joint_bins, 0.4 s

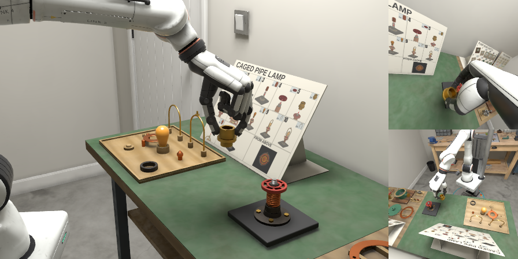R joints -14 -4 103 -33 57 17, 605 108 200, -1 1 -100, 99 -16 -1, 17, tips 22 41 176, 21 94 178, 9 64 89, -15 61 80, -31 59 72. Torso joints 364. Camera 477 -853 554, 5 94 -35, 100 -6 -1

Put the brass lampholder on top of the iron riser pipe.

162 155 96 154 124 88 3 128 128 128 128 128 128 128 128 128 128 128 128 128 128 128 128
